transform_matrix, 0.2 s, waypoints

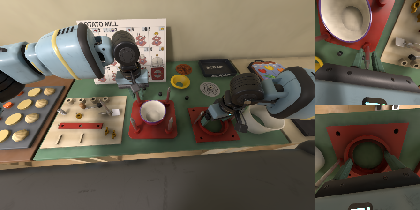R 376 -267 23, 0 -1 -100, -18 98 -1, 94. L 492 65 87, -1 -1 -100, 0 100 -1, 26. Base. Head -4 56. Camera 193 -5 454, 55 -4 -83, -7 -100 0
right matrix: -0.983 -0.181 -0.004 0.376 -0.181 0.983 -0.015 -0.267 0.007 -0.014 -1.000 0.023; gripper: 0.094
left matrix: -1.000 -0.002 -0.007 0.492 -0.002 1.000 -0.006 0.065 0.007 -0.006 -1.000 0.087; gripper: 0.026
base: 0.000 0.000 0.000
head: -0.065 0.984

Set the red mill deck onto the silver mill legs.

right matrix: -0.984 -0.180 0.001 0.380 -0.180 0.984 -0.013 -0.257 0.002 -0.013 -1.000 0.061; gripper: 0.096
left matrix: -1.000 -0.002 -0.005 0.493 -0.002 1.000 -0.008 0.065 0.006 -0.008 -1.000 0.122
head: -0.065 0.982
